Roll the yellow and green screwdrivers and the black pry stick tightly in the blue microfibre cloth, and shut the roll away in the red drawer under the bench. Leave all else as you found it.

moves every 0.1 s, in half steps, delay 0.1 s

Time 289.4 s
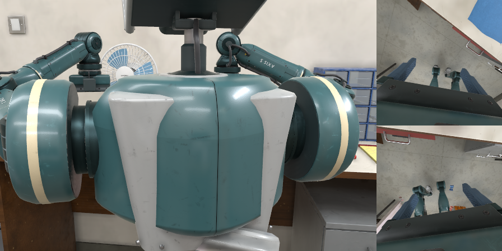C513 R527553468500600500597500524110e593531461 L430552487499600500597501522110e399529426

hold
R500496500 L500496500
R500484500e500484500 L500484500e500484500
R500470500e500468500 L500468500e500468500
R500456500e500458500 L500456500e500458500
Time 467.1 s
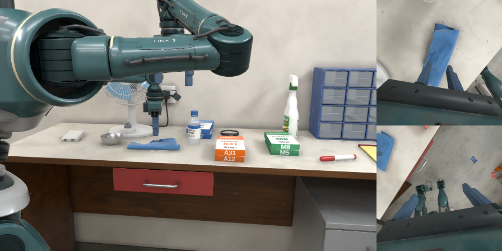C513 R490524475500600500574500433110e522503416 L468581554500600497506497400036e393522552

hold
hold
hold
L501516496500500500464
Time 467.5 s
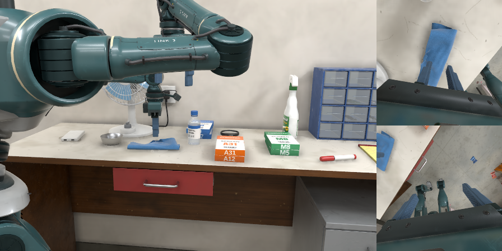C513 R490524475500600500574500433110e522503416 L469581552500600500506500400036e393521552

L499530496
L499532496
L500524498
L500514498
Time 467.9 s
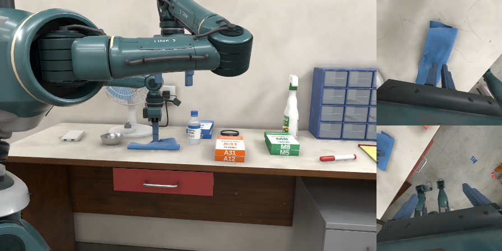C513 R490524475500600500574500433110e522503416 L469585552500600500506500400012e393524551

hold
L500506500
L500512500
L500514500
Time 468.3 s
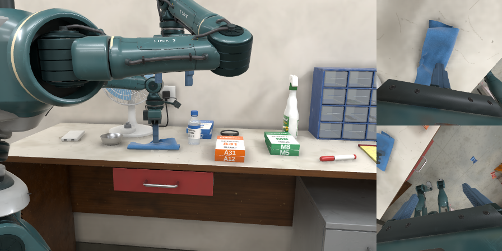C513 R490524475500600500574500433110e522503416 L469588551500600500506500400000e393525551

L500512500
hold
L500502500
hold
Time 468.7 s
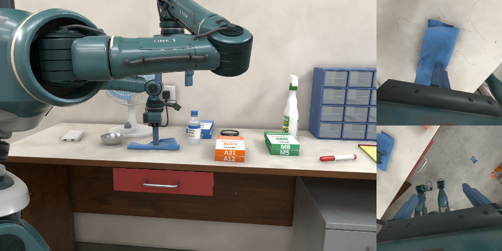C513 R490524475500600500574500433110e522503416 L469590551500600500506500400000e393526550

hold
L501502488
L501502476
L501502469
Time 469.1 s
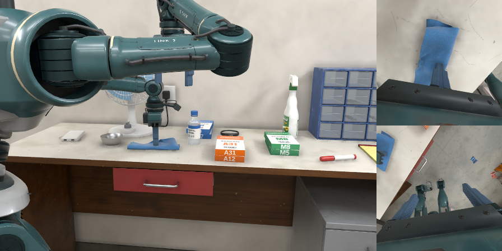C513 R490524475500600500574500433110e522503416 L469590550501600500506500400000e393526550

L501504469
L502504472
L501502476
L500502484
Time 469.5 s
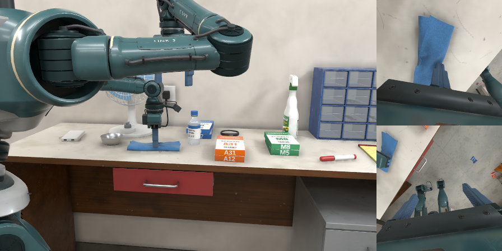C513 R490524475500600500574500433110e522503416 L469590543501600501506500400000e394527550

L499504494
hold
hold
hold
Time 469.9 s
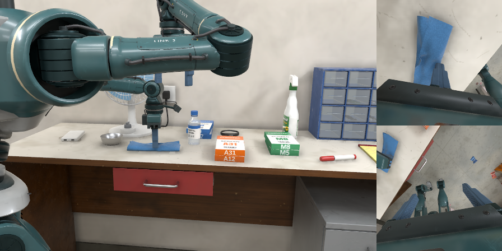C513 R490524475500600500574500433110e522503416 L469590542501600501506501400000e394527550

hold
hold
hold
hold
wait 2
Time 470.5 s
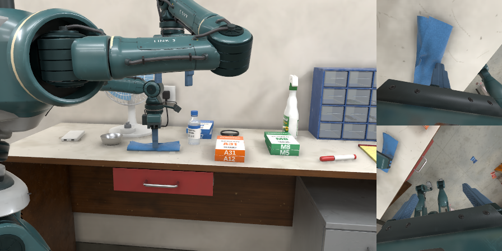C513 R490524475500600500574500433110e522503416 L469590542501600501506501400000e394527550

hold
L499488504
L500474508
L500482518
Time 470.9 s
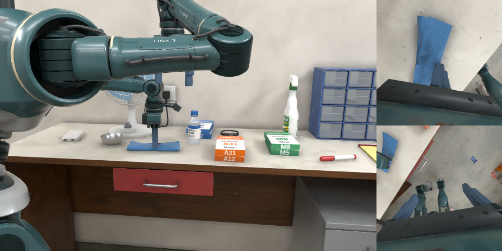C513 R490524475500600500574500433110e522503416 L469588543500600500506500400000e394527550

L499502524
L498518518
L500522508
L500514502
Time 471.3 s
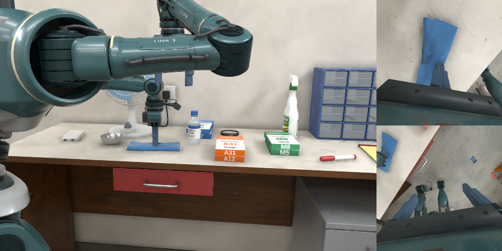C513 R490524476500600500574500433110e522503416 L469589546500600500506500400000e394526550

hold
L500504500
hold
L500504498
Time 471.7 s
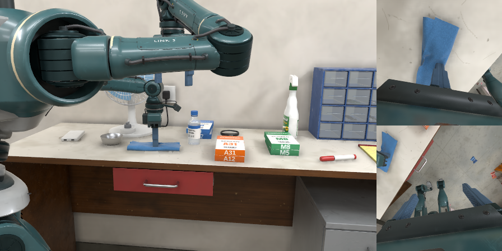C513 R490524475500600500574500433110e522503416 L469590547500600500506500400000e394527550

L500504490
L501504478e506496499
L503504470
L501502467
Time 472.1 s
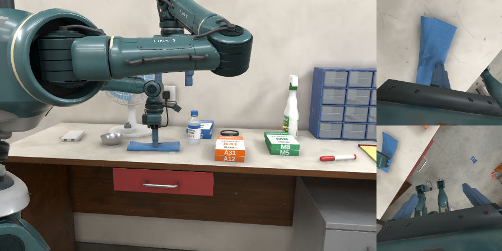C513 R490524475500600500574500433110e522503416 L469590544500600500506500400000e394527550

L501502467
L501502469
L501502478
L501500488
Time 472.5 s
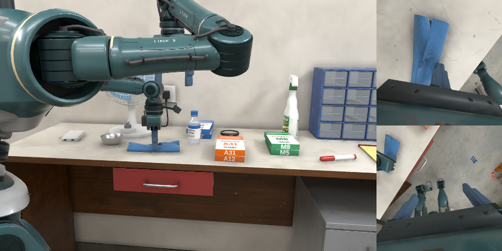C513 R490524475500600500574500433110e522503416 L469590537500600500506500400000e395527549

L501500496
hold
hold
L500482502
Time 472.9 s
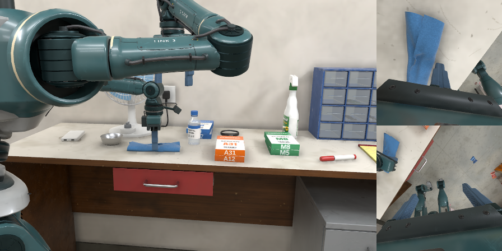C513 R490524475500600500574500433110e522503416 L470590536500600500506500400000e395527549

L499464506
L498468526
L498482545
L498492549
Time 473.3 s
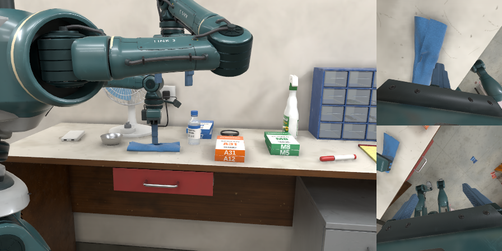C513 R490524475500600500574500433110e522503416 L469585540500600500506500400000e394525550

L497494540
L499498522
L500500508
hold
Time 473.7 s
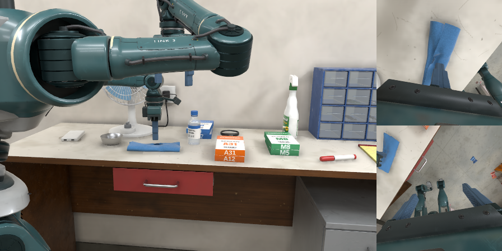C513 R490524475500600500574500433110e522503416 L469584547500600500506500400000e393524551

hold
hold
hold
hold
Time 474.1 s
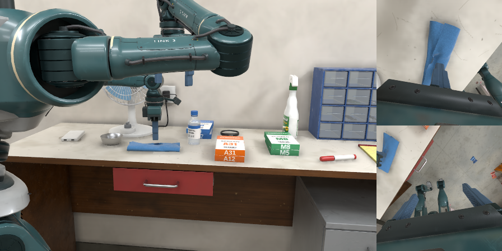C513 R490524475500600500574500433110e522503416 L469584547500600500506500400000e393524551

hold
hold
L502500521
L503500544
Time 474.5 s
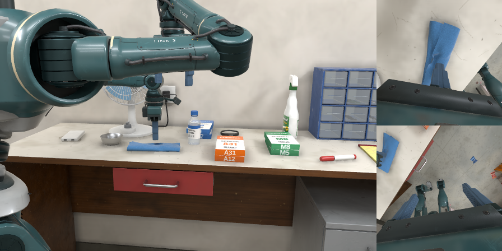C513 R490524475500600500574500433110e522503416 L469584547500600500506500400000e393524551

L503504552
L502512546
L503522525
L502526502
